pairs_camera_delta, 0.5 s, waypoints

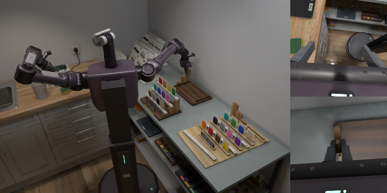R 370 -214 2104, 23 74 63, 46 48 -74, 12. L -619 -166 1714, 59 43 68, 50 47 -73, 110. Base. Camera 1162, -5 -82 -57

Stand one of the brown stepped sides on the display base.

R: position x=+0 y=+10 z=+6 rotation rx=+0.0 ry=+0.0 rz=+0.1 grip=-12 | L: position x=+0 y=+0 z=+0 rotation rx=+0.0 ry=+0.0 rz=+0.0 | base forward=+0 left=+0 turn_left=+0.0
